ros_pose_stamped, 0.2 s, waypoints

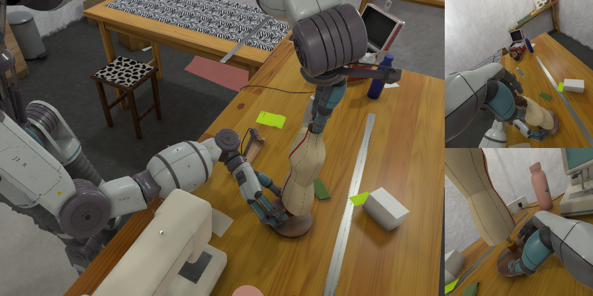R 719 3 815, 85 -9 -52, 0 -98 17, 65, tips 22 15 153, 30 100 154, 6 100 154. L 749 -5 1164, 2 0 -100, -10 -99 0, 35, tips 21 -30 153, 34 -86 155, 9 -86 154. Base. Camera 657 -584 1602, -14 70 -70, 97 23 3
right_pose: {position: {x: 0.7185, y: 0.0034, z: 0.8154}, orientation: {x: 0.869, y: 0.041, z: 0.486, w: 0.077}}
right_gripper: {position: 0.0649}
right_thumb: {thumb_x: 0.0223, thumb_y: 0.0149, thumb_z: 0.1529}
right_index: {index_x: 0.0296, index_y: 0.1004, index_z: 0.1544}
right_middle: {middle_x: 0.0056, middle_y: 0.0999, middle_z: 0.1543}
left_pose: {position: {x: 0.7490, y: -0.0052, z: 1.1637}, orientation: {x: 0.999, y: -0.052, z: 0.012, w: 0.001}}
left_gripper: {position: 0.0352}
left_thumb: {thumb_x: 0.0211, thumb_y: -0.0303, thumb_z: 0.1530}
left_index: {index_x: 0.0337, index_y: -0.0859, index_z: 0.1546}
left_middle: {middle_x: 0.0089, middle_y: -0.0859, middle_z: 0.1542}
base: {forward: 0.0000, left: 0.0000, turn_left: 0.000}

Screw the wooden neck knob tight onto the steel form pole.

right_pose: {position: {x: 0.7181, y: 0.0037, z: 0.8051}, orientation: {x: 0.873, y: 0.045, z: 0.479, w: 0.077}}
right_gripper: {position: 0.0665}
right_thumb: {thumb_x: 0.0109, thumb_y: 0.0115, thumb_z: 0.1519}
right_index: {index_x: 0.0296, index_y: 0.1005, index_z: 0.1544}
right_middle: {middle_x: 0.0039, middle_y: 0.0975, middle_z: 0.1540}
left_pose: {position: {x: 0.7499, y: -0.0046, z: 1.1609}, orientation: {x: 0.989, y: 0.148, z: 0.003, w: 0.000}}
left_thumb: {thumb_x: 0.0213, thumb_y: -0.0295, thumb_z: 0.1530}
left_index: {index_x: 0.0338, index_y: -0.0861, index_z: 0.1547}
base: {forward: -0.0001, left: -0.0001, turn_left: -0.001}
